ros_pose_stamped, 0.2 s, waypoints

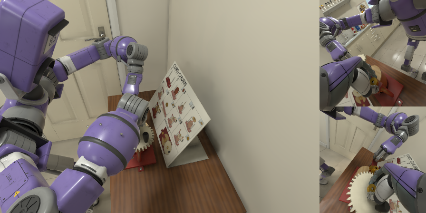R 437 -123 201, -1 -8 -100, 15 98 -8, 19, tips 15 30 124, 24 63 124, 7 64 124, -10 42 57. L 436 49 191, 1 0 -100, 38 92 0, 18, tips 16 -29 124, 24 -63 126, 5 -63 125, -10 -42 57. Base. Camera 431 -579 740, 15 72 -68, 98 -21 0
right_pose: {position: {x: 0.4369, y: -0.1235, z: 0.2010}, orientation: {x: -0.078, y: -0.996, z: 0.040, w: 0.002}}
right_gripper: {position: 0.0188}
right_thumb: {thumb_x: 0.0155, thumb_y: 0.0300, thumb_z: 0.1238}
right_index: {index_x: 0.0240, index_y: 0.0634, index_z: 0.1244}
right_middle: {middle_x: 0.0068, middle_y: 0.0643, middle_z: 0.1243}
right_ring: {ring_x: -0.0098, ring_y: 0.0419, ring_z: 0.0566}
left_pose: {position: {x: 0.4361, y: 0.0493, z: 0.1907}, orientation: {x: 0.195, y: 0.981, z: 0.000, w: 0.003}}
left_gripper: {position: 0.0185}
left_thumb: {thumb_x: 0.0162, thumb_y: -0.0295, thumb_z: 0.1242}
left_index: {index_x: 0.0243, index_y: -0.0631, index_z: 0.1257}
left_middle: {middle_x: 0.0053, middle_y: -0.0628, middle_z: 0.1249}
left_ring: {ring_x: -0.0099, ring_y: -0.0416, ring_z: 0.0569}
base: {forward: 0.0000, left: 0.0000, turn_left: 0.000}

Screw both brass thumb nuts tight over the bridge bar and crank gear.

right_pose: {position: {x: 0.4370, y: -0.1224, z: 0.2011}, orientation: {x: -0.297, y: -0.954, z: 0.037, w: 0.009}}
right_gripper: {position: 0.0038}
right_thumb: {thumb_x: 0.0190, thumb_y: 0.0626, thumb_z: 0.1090}
right_index: {index_x: 0.0214, index_y: 0.0485, index_z: 0.1193}
right_middle: {middle_x: 0.0054, middle_y: 0.0496, middle_z: 0.1177}
right_ring: {ring_x: -0.0098, ring_y: 0.0415, ring_z: 0.0568}
left_pose: {position: {x: 0.4360, y: 0.0477, z: 0.1908}, orientation: {x: 0.413, y: 0.911, z: 0.001, w: -0.002}}
left_gripper: {position: 0.0033}
left_thumb: {thumb_x: 0.0177, thumb_y: -0.0545, thumb_z: 0.1152}
left_index: {index_x: 0.0215, index_y: -0.0482, index_z: 0.1203}
left_middle: {middle_x: 0.0061, middle_y: -0.0530, middle_z: 0.1210}
left_ring: {ring_x: -0.0099, ring_y: -0.0422, ring_z: 0.0556}
base: {forward: -0.0001, left: 0.0000, turn_left: 0.000}
